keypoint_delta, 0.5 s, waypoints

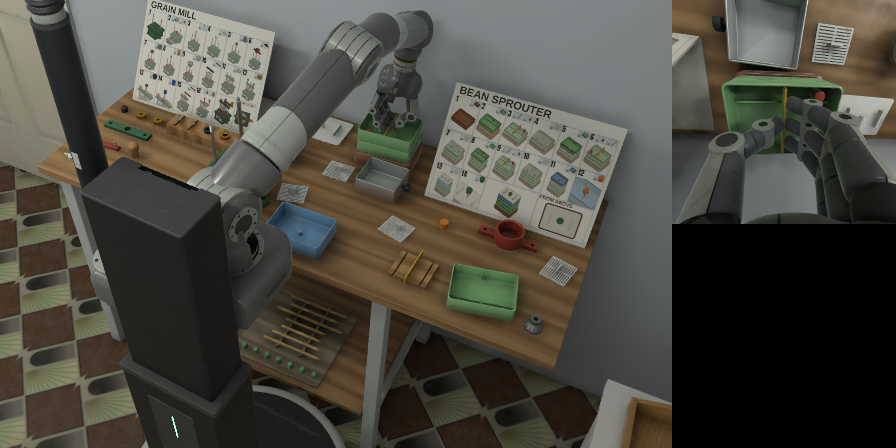R 169 1157 1559, -10 99 3, -92 -10 38, 0, tips 0 -12 175, 30 10 178, 0 10 178, -30 10 178. Base. Camera 1282, 1 70 71, 100 -2 0

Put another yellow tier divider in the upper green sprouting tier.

R500507500500500500500500500t500506497i500496499m500497498r500498499 B500500500
